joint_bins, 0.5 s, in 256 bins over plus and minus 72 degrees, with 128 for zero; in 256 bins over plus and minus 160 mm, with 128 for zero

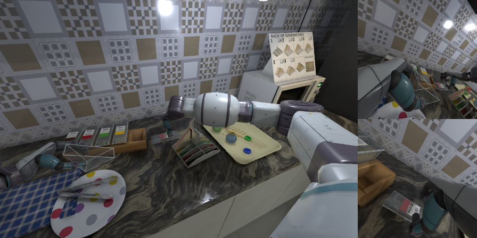R joints 84 62 -74 103 44 -66 64, 759 -367 48, 0 0 -100, 97 -26 -1, 29, tips 25 24 134, 25 93 136, 8 54 93. L joints 47 32 -21 108 76 -58 38, 697 49 158, -17 -85 -50, -98 21 -4, 51, tips 22 -21 153, 30 -93 155, 6 -93 155. Torso joints 500. Base. Head -34 35. Camera 176 -50 595, 68 -46 -57, -56 -83 0

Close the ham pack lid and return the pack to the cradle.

125 125 127 126 124 128 131 63 128 128 128 128 128 128 128 128 128 128 128 128 128 128 128 128 79 128 128 128 128 128 128 128 128 128 128 128 128 128 128 128
